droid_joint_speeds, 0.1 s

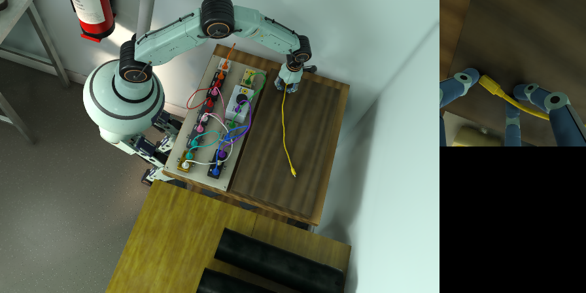R joints -21 31 82 -3 55 115, 514 207 840, 0 3 -100, -5 -100 -3, 35, tips 0 -55 147, 9 5 147, -10 6 147. Torso joints 156. Base. Camera 440 -784 2196, -7 43 -90, 95 31 8

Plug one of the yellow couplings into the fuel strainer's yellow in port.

[0.65, -0.26, 0.63, 2.12, -0.61, -2.04, 0.84, 0.000, 0.029, -0.001, -0.031, -0.016, -0.016, 0.027, -0.016, -0.016, 0.000, 0.000, 0.000, 0.00]
